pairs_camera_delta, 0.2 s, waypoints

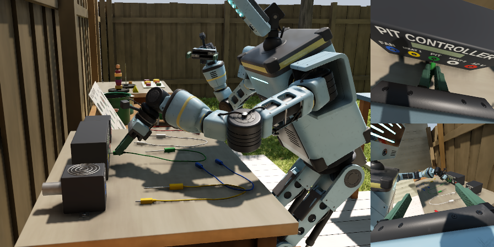R 72 -303 1695, -19 31 -93, -98 -11 17, 110. L -213 86 1208, -63 77 8, -17 -24 96, 12. Base. Camera 1281, 0 -97 -25

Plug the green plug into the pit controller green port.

R: position x=+0 y=+0 z=+0 | L: position x=-6 y=+0 z=-1 rotation rx=+0.0 ry=+0.0 rz=+0.0 grip=-12 | base forward=+0 left=+0 turn_left=+0.0
